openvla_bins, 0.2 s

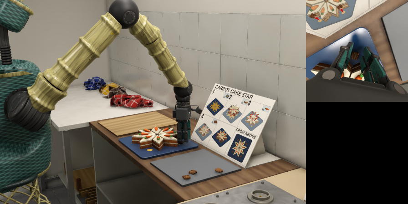R 146 163 1880, 4 97 25, -32 25 -92, 31. Base. Camera 677, -4 -97 -25

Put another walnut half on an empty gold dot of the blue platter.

129 112 116 128 123 127 71 128 128 128
